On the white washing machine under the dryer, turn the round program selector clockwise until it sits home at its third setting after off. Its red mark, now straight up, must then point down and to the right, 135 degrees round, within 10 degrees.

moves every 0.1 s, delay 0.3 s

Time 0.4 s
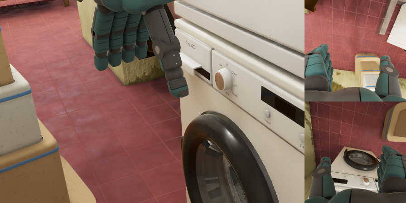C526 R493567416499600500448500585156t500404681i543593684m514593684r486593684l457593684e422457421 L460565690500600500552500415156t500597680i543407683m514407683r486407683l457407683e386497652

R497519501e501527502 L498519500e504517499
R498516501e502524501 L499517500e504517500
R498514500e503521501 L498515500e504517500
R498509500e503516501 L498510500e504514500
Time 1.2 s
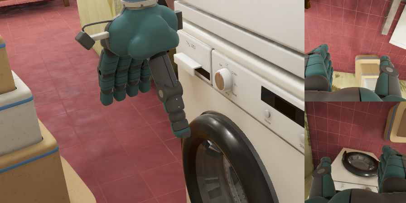C526 R493584416499600500448500585156t500404681i543593684m514593684r486593684l457593684e422475421 L460583690500600500553500415156t500597680i543407683m514407683r486407683l457407683e386517652

hold
R500498501501500499500t500504500i500496500m500496500r500496500l500496500
R502500503504500497500t500509500i500490500m500490500r500490500l500490500
R505503505508499494500t500511500i500488500m500488500r500488500l500488500
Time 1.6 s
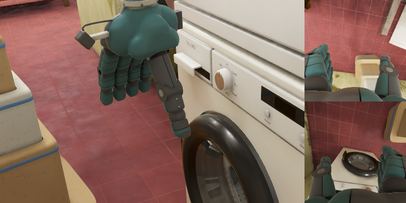C526 R493584416499600500448500585156t500404681i543593684m514593684r486593684l457593684e422475421 L460582690500600500553500415156t500597680i543407683m514407683r486407683l457407683e386517652

R509505506511498490500t500510499i500489499m500489499r500489499l500489499
R511506508513499488500t500510499i500489500m500489500r500489500l500489500
R511507509513499487500t500510499i500489500m500489500r500489500l500489500
R512507510512499486500t500510499i500495500m500495500r500495500l500495500
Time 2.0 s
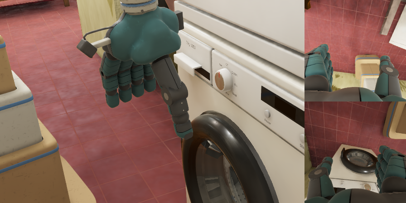C526 R496585417505600509447495585144t500413681i543583684m514583684r486583684l457583684e421476421 L460582690500600500553500415156t500597680i543407683m514407683r486407683l457407683e386516652

R511506511512500485500t500509500i500496500m500496500r500496500l500496500
R510505511512500485500t500504500i500496500m500496500r500496500l500496500
R509505511511501485500t500501500i500500499m500500499r500500499l500500499
R509506512510501485500t500506501i500498500m500498500r500498500l500498500
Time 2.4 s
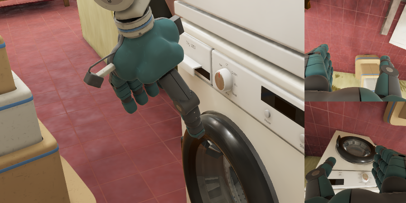C526 R502589422523593528444489582123t500423681i543572684m514572684r486572684l457572684e418483421 L460582690500600500553500415156t500597680i543407683m514407683r486407683l457407683e386516652

R508506513510501484500t500503500i500498500m500498500r500498500l500498500
R508505515510502484500t500506501i500497501m500497501r500497501l500497501
R507504515509503484500t500499499i500499500m500499500r500499500l500499500
R507503515508503484500t500502500i500499500m500499500r500499500l500499500
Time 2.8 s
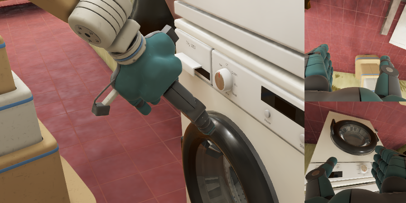C526 R507592427542580543442487581117t500427681i543571683m514571683r486571683l457571683e414492422 L460582690500600500553500415156t500597680i543407683m514407683r486407683l457407683e386516652

R506503516508504483500t500499500
R505504518507504483500t500499500
R505503518507505483500
R505501519507505483500
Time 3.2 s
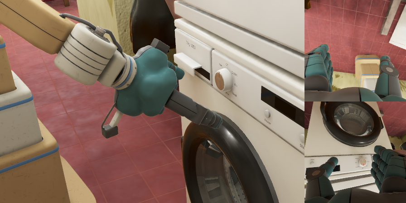C526 R511595434561561551443489581113t500429681i543569684m514569684r486569684l457569684e410503425 L460582690500600500553500415156t500597680i543407683m514407683r486407683l457407683e386516652

R504501519506506483500
R504501521505507484500
R503500521505507484500
R503499522505508484500
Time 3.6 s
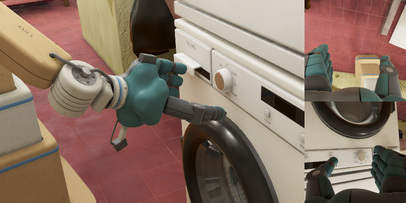C526 R514596443579534551447494585114t500429681i543568684m514568684r486568684l457568684e405518433 L460582690500600500553500415156t500597680i543407683m514407683r486407683l457407683e386516652

R503499521504509484500
R503499519503508486500
R501499515502507490500
R500498510501505494500
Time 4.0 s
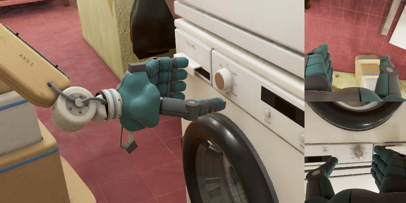C526 R516597451589514544456497590114t500429681i543568684m514568684r486568684l457568684e403526440 L460582690500600500553500415156t500597680i543407683m514407683r486407683l457407683e386516652

hold
hold
hold
hold
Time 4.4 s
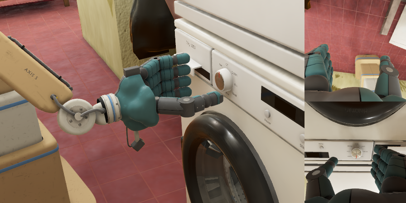C526 R517597457593500536464500593114t500429681i543568684m514568684r486568684l457568684e403534448 L460582690500600500553500415156t500597680i543407683m514407683r486407683l457407683e386517652

hold
R498497501
R498496502
R498496501
hold
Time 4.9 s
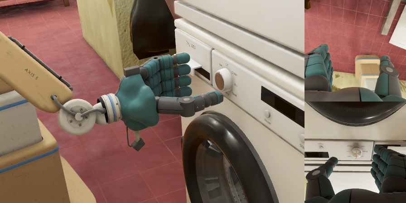C526 R517597457593500536464500593114t500429681i543568684m514568684r486568684l457568684e403534449 L460582690500600500553500415156t500597680i543407683m514407683r486407683l457407683e386517652

hold
hold
R506499504t500504500i500495500m500495500r500495500l500495500
R513501507t500509500i500490500m500490500r500490500l500490500
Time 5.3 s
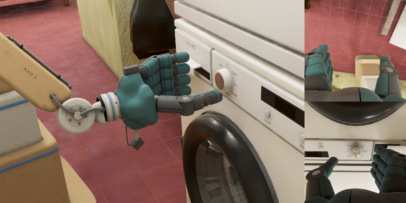C526 R516596457593500536464500593114t500429681i543568684m514568684r486568684l457568684e402534448 L460582690500600500553500415156t500597680i543407683m514407683r486407683l457407683e386516652

R518502509t500511500i500488500m500488500r500488500l500488500
R519502509t500511500i500488500m500488500r500488500l500488500
R519500509t500511500i500488500m500488500r500488500l500488500
R516499507t500511500i500488500m500488500r500488500l500488500
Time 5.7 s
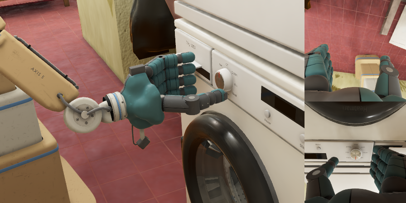C526 R520597459593500537463500593104t500433681i543562684m514562684r486562684l457562684e405535450 L460582690500600500553500415156t500597680i543407683m514407683r486407683l457407683e386516652

R511498505t500511500i500488500m500488500r500488500l500488500
R506497503t500511500i500488500m500488500r500488500l500488500
Rt500511500i500488500m500488500r500488500l500488500
Rt500512500i500488500m500488500r500488500l500488500
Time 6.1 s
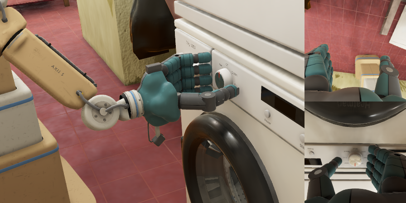C526 R528598463593500537463500593079t500444681i543549684m514549684r486549684l457549684e413536456 L460582690500600500553500415156t500597680i543407683m514407683r486407683l457407683e386517652

Rt500512500i500487500m500487500r500487500l500487500
Rt500513500i500487500m500487500r500487500l500487500
Rt500513500i500489500m500489500r500489500l500489500
Rt500513499i500494499m500501499r500501499l500494499
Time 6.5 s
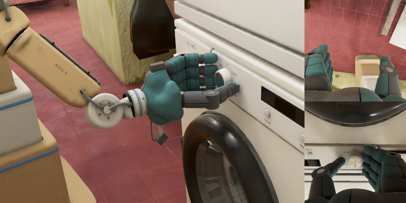C526 R530598463593500536464500593051t500456681i543533684m514533684r486533684l457533684e415536457 L460582690500600500553500415156t500597680i543407683m514407683r486407683l457407683e386517652

Rt500501499i500492499l500492499
R500498499m500503499r500503499
Ri500493499l500493499
hold
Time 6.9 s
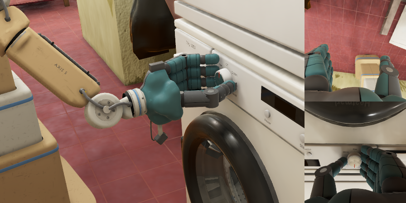C526 R529598463593500537463500593041t500462682i543529685m514529685r486529685l457529685e415536457 L460582690500600500553500415156t500597680i543407683m514407683r486407683l457407683e386517652

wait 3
Rt500507499i500495499m500495499r500495499l500495499
Rt500515497i500492498m500492498r500492498l500492498
Rt500521494i500490497m500490497r500490497l500490497
R499498499502501500500
R499498499509501503500t500519494
R499498499518500506500
R499498499529500510500
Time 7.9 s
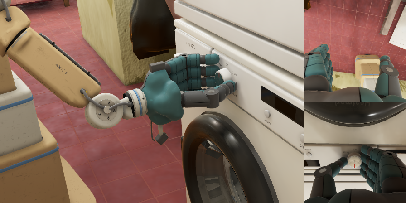C526 R530598463593500537463500593040t500462681i543528684m514528684r486528684l457528684e415536457 L460582690500600500553500415156t500597680i543407683m514407683r486407683l457407683e386517652

R499498499538501514500
R499498499542501515500
R499498499542500515500
R499499499542500515500
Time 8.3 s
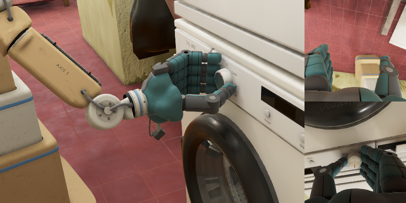C526 R530598463593500537464473589040t500462680i543528684m514528684r486528684l457528684e416536457 L460582690500600500553500415156t500597680i543407683m514407683r486407683l457407683e386517652

R499499499542500516500
R498499499542500516500
R498499500541500515500
R498499500542500515500
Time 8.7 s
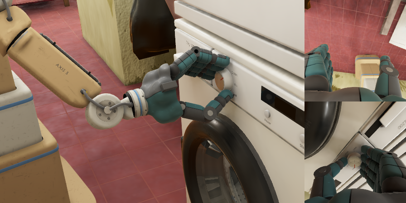C526 R530598463593499537481414547039t500462680i543528684m514528684r486528684l457528684e416536457 L460582690500600500553500415156t500597680i543407683m514407683r486407683l457407683e386517652

R498499500542500516500
R498499500542500516500
R498499501540500515500
R498499501532500512500
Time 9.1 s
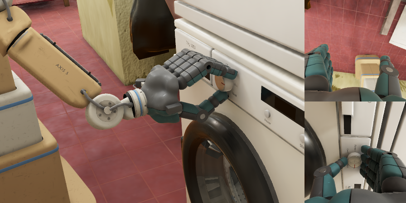C526 R530598463593499537504401487040t500462680i543528684m514528684r486528684l457528684e416536457 L460582690500600500553500415156t500597680i543407683m514407683r486407683l457407683e386517652

R498499501523499509500
R498499501513499505500
hold
hold
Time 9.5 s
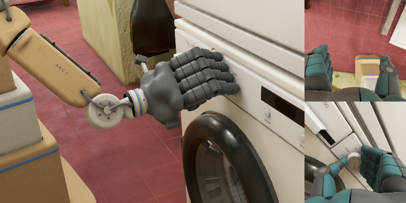C526 R530598463593499536523425439040t500462680i543528684m514528684r486528684l457528684e415536457 L460582690500600500553500415156t500597680i543407683m514407683r486407683l457407683e386517652

R497499501t500514497i500493498m500493498r500493498l500493498
R496499501t500505499i500498499m500498499r500498499l500498499
R495499501t500499500i500501500m500501500r500501500l500501500
R492499500t500499500i500501500m500501500r500501500l500501500
R484499496t500498500i500501500m500501500r500501500l500501500
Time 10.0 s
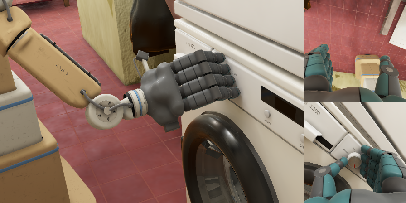C526 R530598463593499536525430433040t500462680i543528684m514528684r486528684l457528684e416536457 L460582690500600500553500415156t500597680i543407683m514407683r486407683l457407683e386517652

R473498492t500497500i500501500m500501500r500501500l500501500
R464498489t500494500i500506500m500507500r500507500l500506500
R461497488t500488500i500514499m500514499r500514499l500514499
R462498488t500484500i500517499m500518499r500517499l500517499
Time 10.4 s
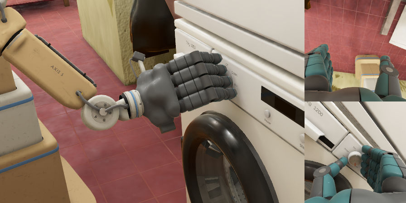C526 R524598461593500536526430433044t500461680i543530684m514530684r486530684l457530684e410536454 L460582690500600500552500415156t500597680i543407683m514407683r486407683l457407683e386517652

R466498489t500481500i500519499m500519499r500519499l500519499
R474498492t500479500i500519500m500519500r500519500l500519500
R482498495t500478500i500520500m500520500r500520500l500520500
R491498498t500479500i500519500m500519500r500519500l500519500
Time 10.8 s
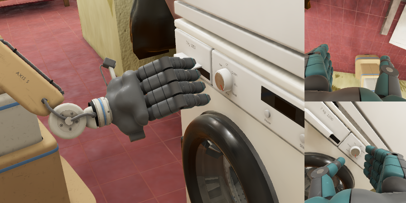C526 R509598455593500536526430434073t500448680i543547683m514547683r486547683l457547683e397533447 L460582690500600500553500415156t500597680i543407683m514407683r486407683l457407683e386516652

Rt500486500
Rt500493500
Rt500499500
hold
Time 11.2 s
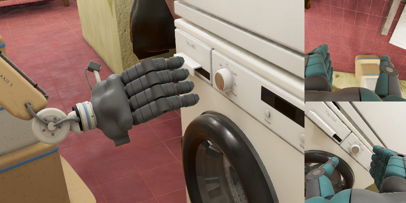C526 R504598453593500536526430434116t500427681i543569684m514569684r486569684l457569684e394533446 L460582690500600500553500415156t500597680i543407683m514407683r486407683l457407683e386516652

hold
hold
R499498500
hold
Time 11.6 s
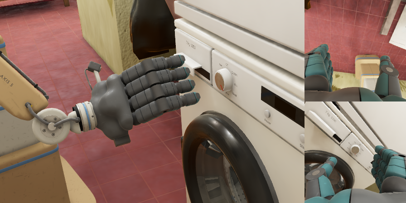C526 R504598453593500536526430434120t500425681i543571683m514571683r486571683l457571683e394533446 L460582690500600500552500415156t500597680i543407683m514407683r486407683l457407683e386516652

hold
hold
hold
hold
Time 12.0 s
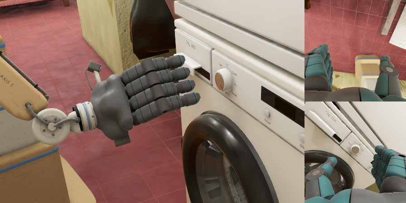C526 R504598453593500536526430434119t500426681i543571683m514571683r486571683l457571683e394533446 L460582690500600500553500415156t500597680i543407683m514407683r486407683l457407683e386516652

done
